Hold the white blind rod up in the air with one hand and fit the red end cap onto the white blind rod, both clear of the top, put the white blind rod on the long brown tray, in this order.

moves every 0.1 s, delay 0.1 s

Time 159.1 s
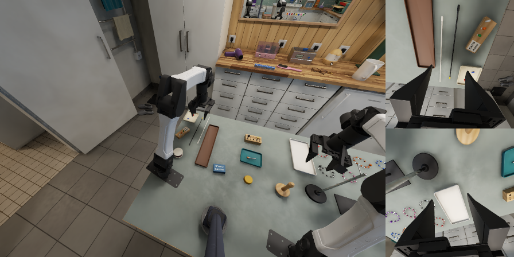C549 R635632312499600499415499552075 L509632388500600499414501551075

hold
L500501499501499500500
L501503498503498499487
L503509496505495499500
L505515493507492498500
L508521489509491497500
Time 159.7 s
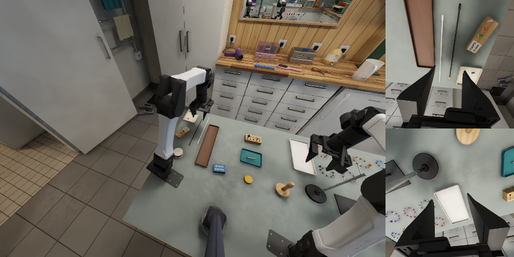C549 R635632312499600499415499552075 L509635387501600502412500548062

L509525485509491496500
L509527482508492496500
L508528481506493497500
L505524483504495498500
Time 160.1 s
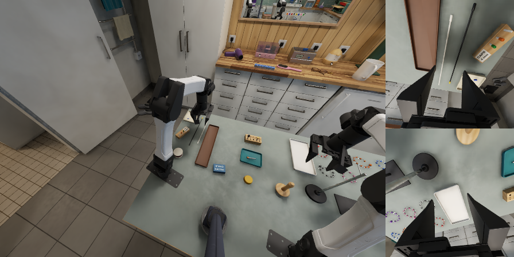C549 R635632312499600499414499552075 L512643384504599510408499540062

L503517487
L502510492
L501504496
hold
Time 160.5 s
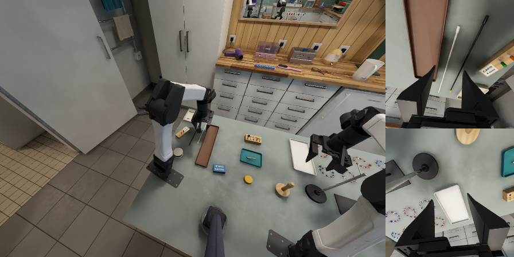C549 R635632312499600499415499552075 L514650379505599513407500536062

hold
L499504498501501500460
L498509498500503501500
L499514497499504501500
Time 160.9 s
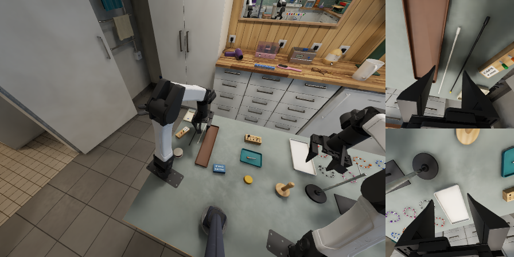C549 R635632312499600499415499552075 L514651379505599513407500536062

L501518497499505501500
L501522496499505500500
L500524495498505500500
L500521495
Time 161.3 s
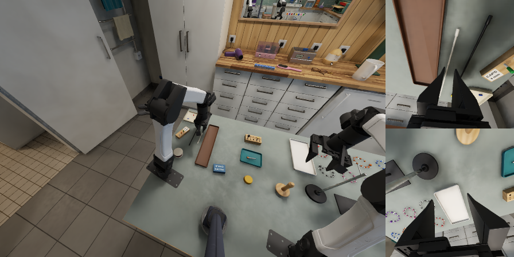C549 R635632312499600499415499552075 L514655378506599513409500540022

L500518496
L500514497
L500512497
L500513497
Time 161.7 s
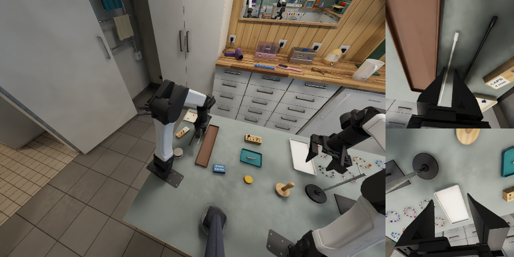C549 R635632312499600499415499552075 L514659378506599512409500542022

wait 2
L499512496498501501491
L498512494
L500512494497501501492
L501512493497501500494
hold
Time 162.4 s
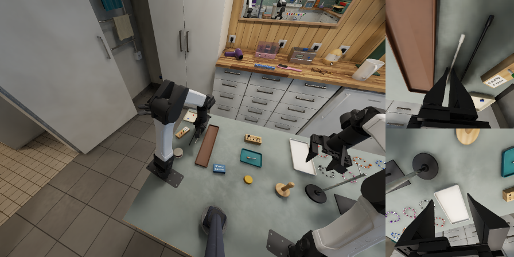C549 R635632312499600499415499552075 L513659378504599513409498542010

L504512492496501498497
hold
L505512492496501498500
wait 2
R494498503502500501500 L504500496498500498500
R487496507505501502500 L503488500500500498500
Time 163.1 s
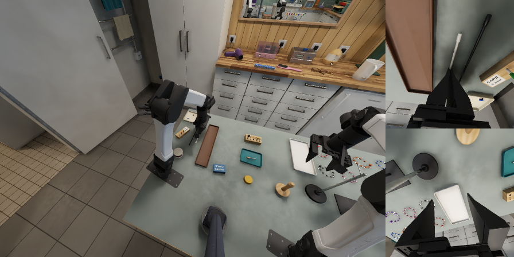C549 R635632312499600499415499552075 L512659379503599513410497542003

R478494512508501504500 L504478501501500498500
R468491517512501507500 L507470500501500497500
R455486522516502509500 L513465497501500494500
R446483526518502511500 L519464491500500491500
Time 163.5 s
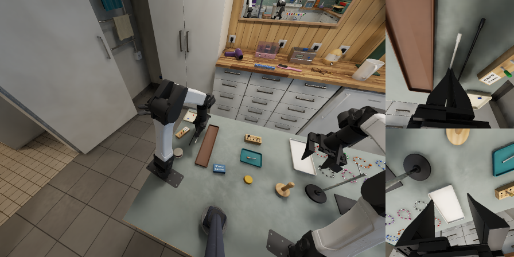C549 R630631316494600506415492552075 L511656378502599512410497542003

R441481527519502512500 L527467481498500488500
R442481528519502513500 L535471473495500486500
R444483527518502513500 L543474467493500483500
R446484527518502513500 L550475464492500481500
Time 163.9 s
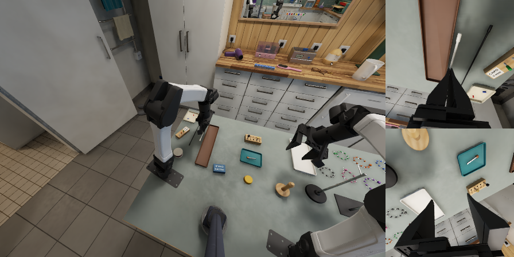C549 R612625325482594527419470550075 L519646372513599510410508542003

R445485527518501513500 L553475460491500479500
R445484527518501513500 L555475458491500479500
R446485527518501513500 L553475457491500480500
R450487526518501512500 L549476457491500481500
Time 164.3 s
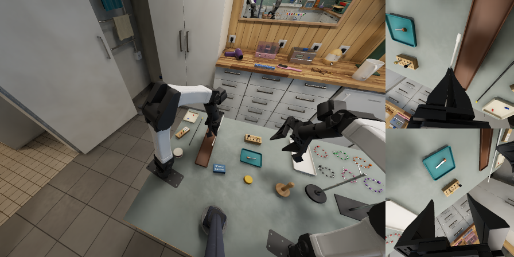C549 R594621335469583547426449543075 L536639359534594499414532540003

R458492522516501511500 L548477457491500481500
R468497517512501509500 L547477457491501481500
R478505512508500507500 L544479460491501482500
R486509508504500505500 L538482464492501484500
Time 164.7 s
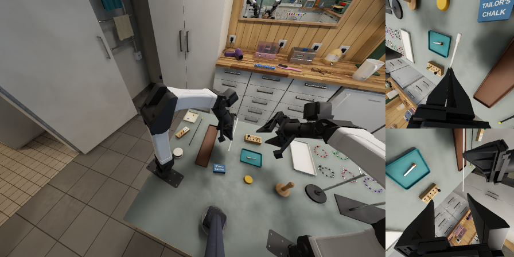C549 R579619344461569561434433533075 L553632346554583490424554536003

R492507504 L528486471493501488500
L519488478495501491500
L511491486
hold
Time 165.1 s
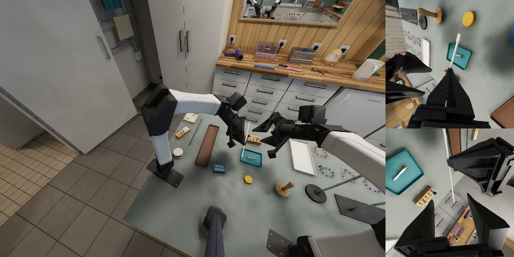C549 R577620346459565564436429531075 L564627336566573483433567532003

hold
hold
R496506502498500501461
R494508507497500502500
R490513512495501502500
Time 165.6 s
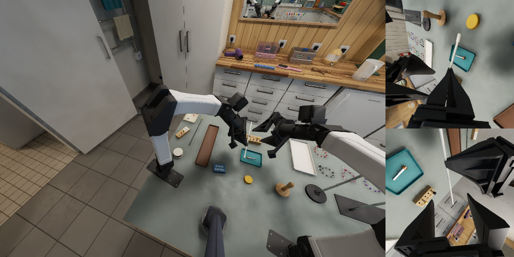C549 R576621346459565564436429531075 L565626335567572483434568531003

R488515517494502502500
R488513519496502502500
R490510519498501502500
R492507516
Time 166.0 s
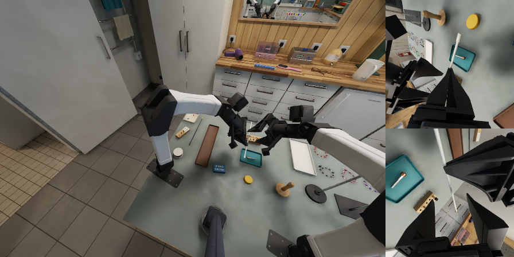C549 R573626350458568560438430537061 L565626335567572483434568531003

R495505512
R497503508
hold
hold
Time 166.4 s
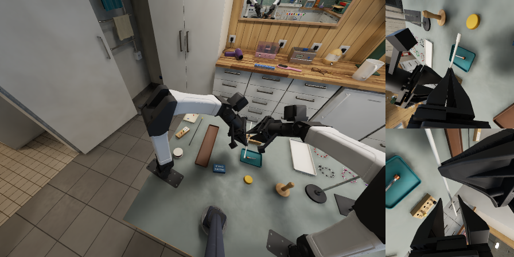C549 R571628353457568559439430537036 L565626335567572483434568531003

R499499505
R499498505501501500482
R499491505502501500500
R499484505504501500500
R499484504
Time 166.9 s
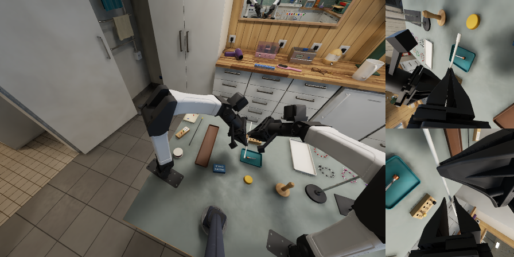C549 R571627353457568560440429537018 L565626335567572483434568531003

R499487502 L500497496
R499488502503501499500
R499489502503501499492
R499489502
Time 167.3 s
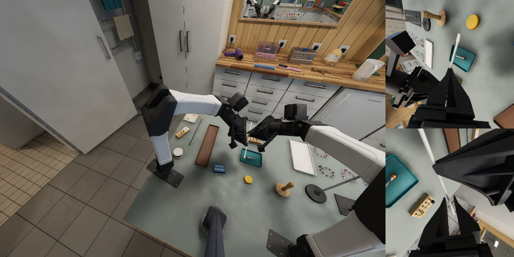C549 R571626353458567561440429537010 L565626335567572483434568531003

hold
R499490502503501500490
hold
R498489502
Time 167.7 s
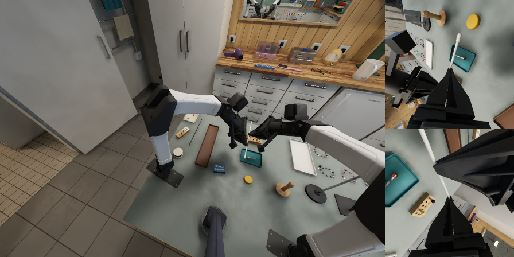C549 R571626353459568561439430537002 L565626335567572483434569531003

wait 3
L499498497499500499527
R498490502503500501500 L498498497
L497495498500501499500
R498490502 L494490500
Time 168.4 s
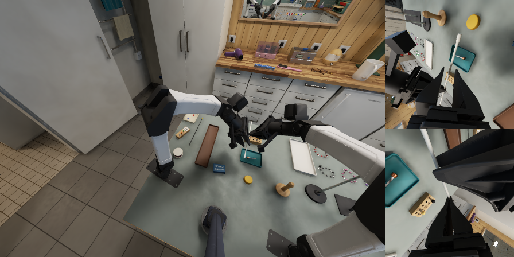C549 R571626353459568561439430537002 L565626335567572483434569531030

L489484502501501499500
L484479507501500499500
R494493500503501500500 L479477518503498500500
R488496497503501499500 L475480528504497503500
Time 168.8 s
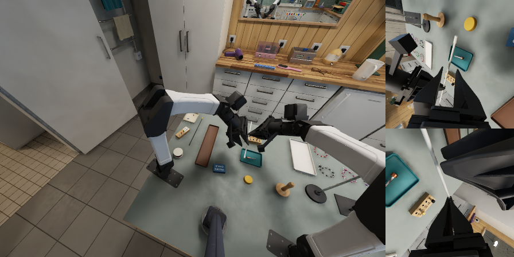C549 R571626353459568561439430537002 L562624335566573483433568531030

R477498492505501499500 L470492539504495508500
R466499488507501498500 L465503549504493512500
R454497484509502498500 L464509556505491514500
R445493483511502498500 L464511558505491515500
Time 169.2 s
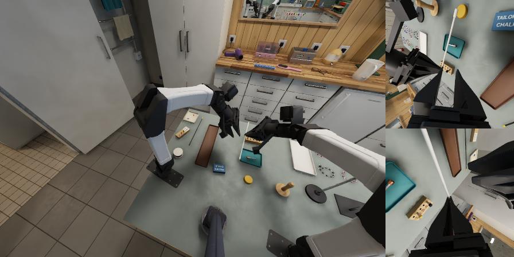C549 R565626351460565564438429534002 L552621347561579490426561530030

R440490482513502498500 L463510558505492516500
R436489481514502498500 L462509559505492516500
R435489480514503498500 L461509558505492515500
R435491480513503499500 L462509556505492514500
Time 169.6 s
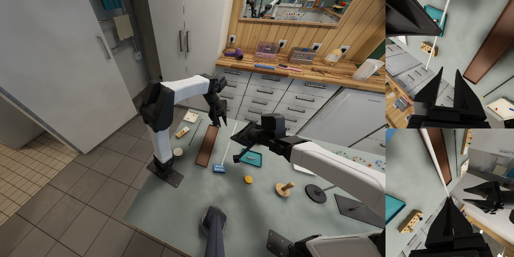C549 R542624345463556574436427524002 L538625369544590501413543524030

R442497481511502499500 L461509555505491514500
R449502483509502498500 L461510557505491515500
R461504487507501498500 L462510557505491515500
R473506492504501499500 L464512555505492514492
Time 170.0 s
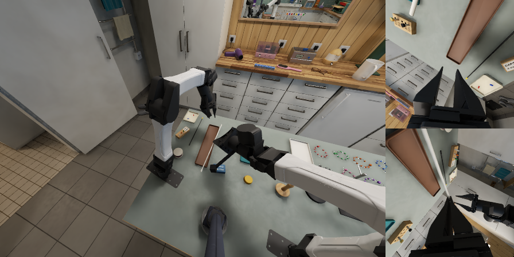C549 R524621339466548581436425517002 L527628385531595510406529518030

R485506495502501499500 L467515551505493512500
L470520547504494510496
R497504499 L473525542503495509500
L476529539503496508500
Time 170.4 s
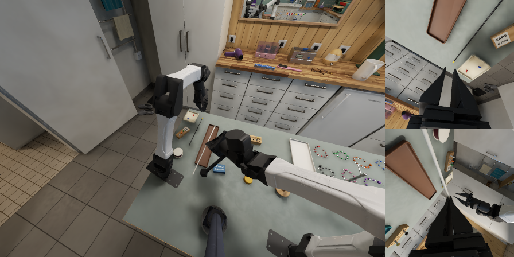C549 R517622337467544583435426514002 L516632403516597517402514510018

L478530536503496507500
L479530535503496506500
L481528533503497506500
L482526531503497505500
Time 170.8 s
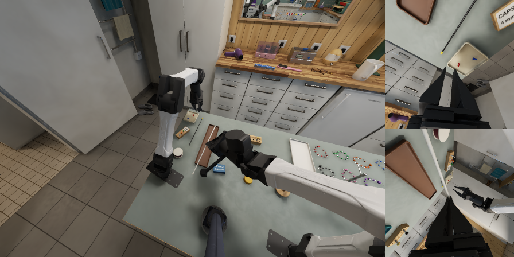C549 R517622337467544583435426514002 L508642414506598520400505505018

L486520524502498504500
L490515518501498503500
L494509511501499502500
hold
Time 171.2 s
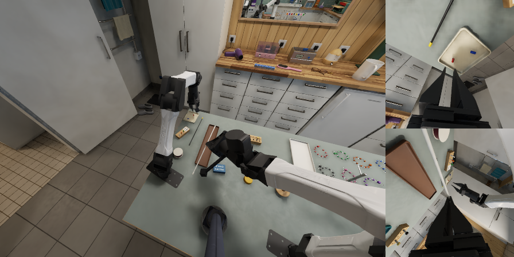C549 R517622337467544583435426514002 L503649422501598522400500502018

hold
hold
L497509502499500501500
L496515499499499501500
